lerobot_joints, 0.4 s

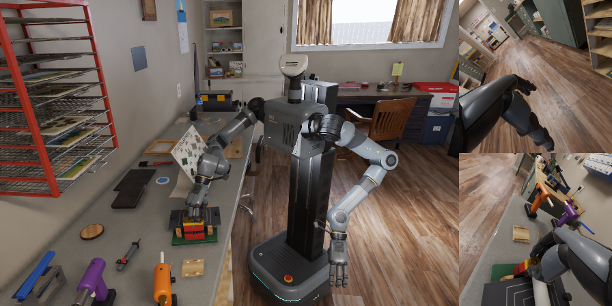R joints 54 22 -55 88 33 -70 41, 631 65 866, -1 0 -100, 90 44 -1, 16, tips 17 31 123, 25 63 124, 6 64 125, -13 40 60. L joints -52 37 -9 116 -21 -43 84, 241 435 634, 0 0 -100, -71 -70 0, 96, tips 17 13 122, 29 -106 123, 6 -107 125, -18 -107 121. Torso joints 604. Base. Camera 1057 925 1568, -51 -76 -41, -82 57 -4
{"right_j1.pos": 53.6, "right_j2.pos": 22.1, "right_j3.pos": -55.2, "right_j4.pos": 88.5, "right_j5.pos": 33.3, "right_j6.pos": -69.7, "right_j7.pos": 41.5, "right_grip.pos": 17, "right_thumb_x.pos": 16.8, "right_thumb_y.pos": 31.0, "right_thumb_z.pos": 123.0, "right_index_x.pos": 25.0, "right_index_y.pos": 63.0, "right_index_z.pos": 124.3, "right_middle_x.pos": 5.6, "right_middle_y.pos": 64.3, "right_middle_z.pos": 124.6, "right_ring_x.pos": -13.2, "right_ring_y.pos": 40.1, "right_ring_z.pos": 59.7, "left_j1.pos": -52.3, "left_j2.pos": 36.7, "left_j3.pos": -9.4, "left_j4.pos": 116.0, "left_j5.pos": -20.9, "left_j6.pos": -42.8, "left_j7.pos": 83.7, "left_grip.pos": 100, "left_thumb_x.pos": 16.9, "left_thumb_y.pos": 12.7, "left_thumb_z.pos": 121.9, "left_index_x.pos": 29.1, "left_index_y.pos": -106.0, "left_index_z.pos": 123.5, "left_middle_x.pos": 5.6, "left_middle_y.pos": -106.9, "left_middle_z.pos": 124.6, "left_ring_x.pos": -18.0, "left_ring_y.pos": -107.0, "left_ring_z.pos": 121.0, "t1.pos": 604.2, "forward.pos": 0.0, "left.pos": 0.0, "turn_left.pos": 0.0}

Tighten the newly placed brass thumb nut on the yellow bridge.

{"right_j1.pos": 54.1, "right_j2.pos": 12.4, "right_j3.pos": -55.7, "right_j4.pos": 82.1, "right_j5.pos": 16.3, "right_j6.pos": -87.7, "right_j7.pos": 73.2, "right_grip.pos": 2, "right_thumb_x.pos": 20.6, "right_thumb_y.pos": 60.1, "right_thumb_z.pos": 111.0, "right_index_x.pos": 23.9, "right_index_y.pos": 48.6, "right_index_z.pos": 119.1, "right_middle_x.pos": 5.6, "right_middle_y.pos": 48.2, "right_middle_z.pos": 117.5, "right_ring_x.pos": -13.3, "right_ring_y.pos": 41.1, "right_ring_z.pos": 56.9, "left_j1.pos": -52.4, "left_j2.pos": 36.6, "left_j3.pos": -9.4, "left_j4.pos": 116.0, "left_j5.pos": -21.0, "left_j6.pos": -42.8, "left_j7.pos": 83.8, "left_grip.pos": 100, "left_thumb_x.pos": 16.9, "left_thumb_y.pos": 12.7, "left_thumb_z.pos": 121.9, "left_index_x.pos": 29.1, "left_index_y.pos": -106.0, "left_index_z.pos": 123.5, "left_middle_x.pos": 5.6, "left_middle_y.pos": -106.9, "left_middle_z.pos": 124.6, "left_ring_x.pos": -18.0, "left_ring_y.pos": -107.0, "left_ring_z.pos": 121.0, "t1.pos": 604.3, "forward.pos": 0.0, "left.pos": 0.0, "turn_left.pos": 0.0}
